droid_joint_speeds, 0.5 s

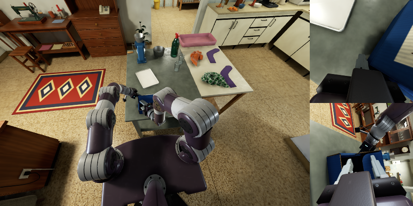R joints -26 23 83 76 -3 -73 -79, 453 14 142, 83 46 -33, 38 -2 93, 55. L joints -4 78 13 50 -121 -37 68, 623 37 44, 23 -53 -82, -92 -38 -1, 0. Torso joints 796. Base. Camera 11 -11 857, 52 -9 -85, -17 -99 0

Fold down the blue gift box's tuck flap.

[0.02, -0.38, -0.19, 0.43, -0.18, 0.53, 0.33, 0.41, 0.00, 0.00, 0.00, 0.00, 0.00, 0.00, 0.00, 0.97, 0.000, 0.000, 0.000, 0.000]
